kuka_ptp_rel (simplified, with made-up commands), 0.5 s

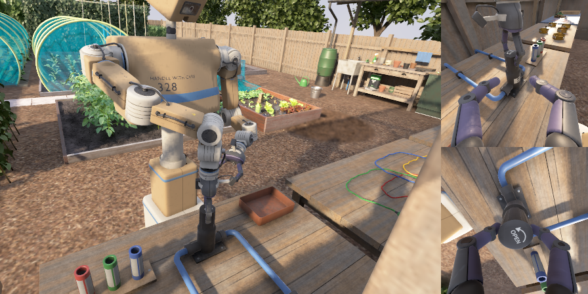R joints 76 -3 -95 47 -77 -8 170, 438 -98 160, 0 0 -100, 87 -50 0, 47, tips 0 -30 146, 0 33 146. L joints -7 12 -13 105 -48 -16 101, 354 32 206, 47 -81 -34, -87 -50 0, 52, tips 0 35 146, 0 -34 147. Torso joints 724. Base. Camera 973 -485 730, -70 56 -44, 60 80 6

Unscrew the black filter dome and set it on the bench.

R: PTP_REL {A1 3.93, A2 -0.25, A3 -10.24, A4 3.97, A5 5.07, A6 8.37, A7 -48.07}
R: GRIP(29.7)
R: SET_thumb({thumb_x 0.0, thumb_y 19.4, thumb_z -13.8})
R: SET_index({index_x 0.0, index_y -22.6, index_z -24.7})
L: PTP_REL {A1 0.04, A2 0.01, A3 0.01, A4 -0.06, A5 -0.02, A6 0.03, A7 0.01}
L: GRIP(52.3)
